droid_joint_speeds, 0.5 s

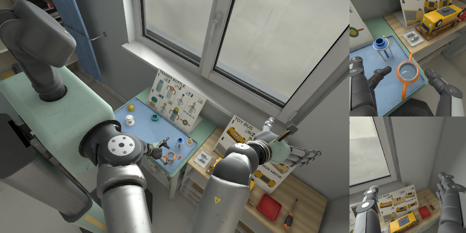R joints 76 124 -56 139 -40 -23 -147, 455 -550 669, 90 -32 -29, -33 -95 2, 126, tips 0 -75 145, 23 74 147, 0 74 147, -23 74 147. L joints 4 8 -75 95 36 -45 97, 380 -161 124, 61 -41 -68, -56 -83 -1, 73, tips 0 47 145, 23 -96 135, 0 -44 147, -23 -96 135. Torso joints 849. Base. Camera -16 -467 1139, 49 37 -79, 67 -74 7

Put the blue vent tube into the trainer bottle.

[0.00, 0.00, 0.00, 0.00, 0.00, 0.00, 0.00, 0.00, 0.000, 0.000, 0.000, 0.000, 0.000, 0.000, 0.000, 0.000, 0.000, 0.000, 0.000, 0.000, 0.14, 0.31, 0.54, 0.33, -1.21, -0.01, 0.43, 0.43, 0.000, 0.000, 0.000, 0.000, -0.003, -0.004, 0.000, 0.000, 0.000, 0.000, -0.003, -0.004, 0.000, 0.000, 0.000, 0.000]
